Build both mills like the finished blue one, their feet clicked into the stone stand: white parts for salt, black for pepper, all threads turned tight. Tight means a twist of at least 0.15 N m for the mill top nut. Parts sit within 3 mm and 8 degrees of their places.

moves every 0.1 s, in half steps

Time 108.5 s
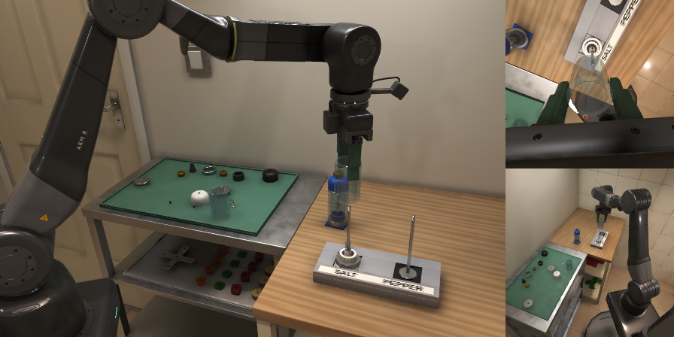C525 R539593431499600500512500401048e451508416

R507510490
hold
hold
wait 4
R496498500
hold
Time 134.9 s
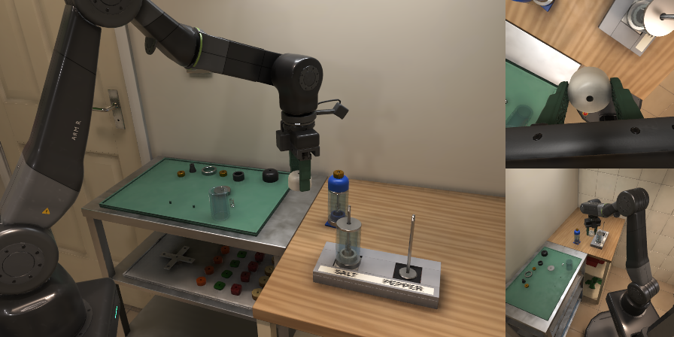C525 R517607452499600500523500403048e441504423

R571484429499512497500
R571486431499512497500
R567494434500512500500
R562502440500510500500
R540510459500508500500
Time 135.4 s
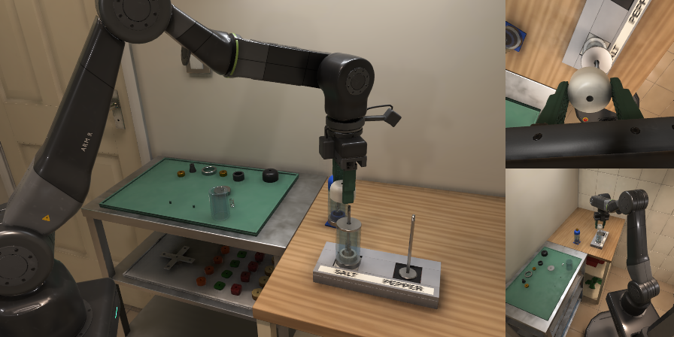C525 R538605432499600500512500401048e453509417

R521514479
R506508492
hold
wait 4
R497498501
hold
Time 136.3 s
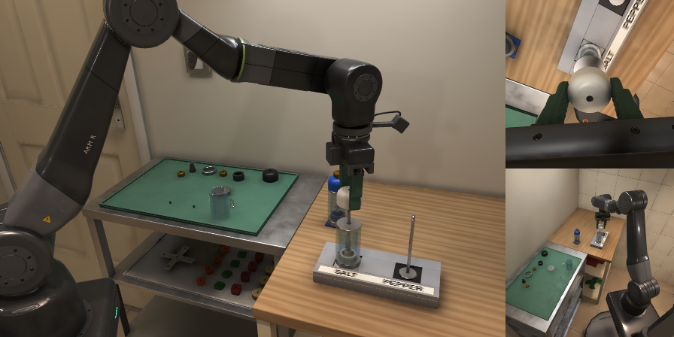C525 R539607431500600500511500401048e455511417

hold
hold
R498510499
R498518499
R498514499
